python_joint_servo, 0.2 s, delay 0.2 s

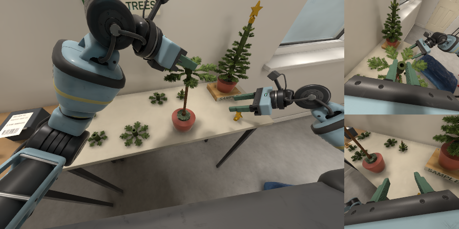R joints 41 65 -7 113 -86 55 -31, 524 -321 914, 53 63 -57, 77 -64 0, 66. L joints 95 3 -38 101 -119 84 4, 525 -104 1102, 29 -78 -55, -93 -36 1, 22. Torso joints 374. Base. Head -8 50. Camera 202 -11 1271, 64 -9 -77, -14 -99 0
right.servo_j([0.723, 1.126, -0.131, 1.971, -1.503, 0.958, -0.533])
right.gripper.move(0.066)
left.servo_j([1.660, 0.045, -0.667, 1.763, -2.084, 1.470, 0.068])
left.gripper.move(0.022)
torso.move(0.374)
base.move(0.000, 0.000, 0.000)
head.move(-0.138, 0.872)

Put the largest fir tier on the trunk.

left.servo_j([1.527, 0.092, -0.725, 1.815, -2.143, 1.381, 0.027])
left.gripper.move(0.017)
